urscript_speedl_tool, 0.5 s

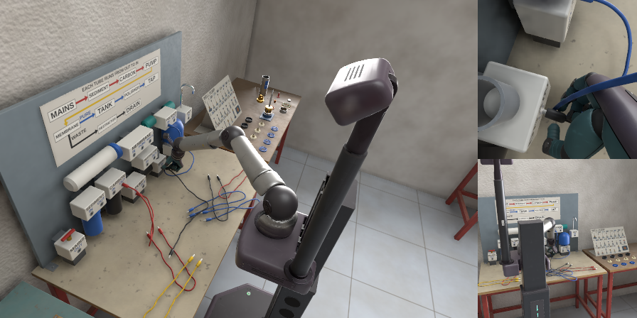R -238 1110 1246, -57 79 -24, 37 51 78, 10, tips 19 29 107, 18 64 107, 6 43 74, -10 40 65, -22 40 57. Base. Camera 1161, 9 62 78, 99 -14 0

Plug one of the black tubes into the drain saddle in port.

speedl(in_tool([-0.016, 0.003, -0.008, 0.00, 0.01, 0.01]), a=5)
rq_move(231)
set_thumb([-0.002, 0.003, -0.002])
set_index([0.001, -0.002, 0.000])
set_middle([0.000, 0.000, 0.000])
set_ring([0.000, 0.000, 0.000])
set_little([0.001, -0.002, 0.003])
set_base([0.000, 0.000, -0.002])
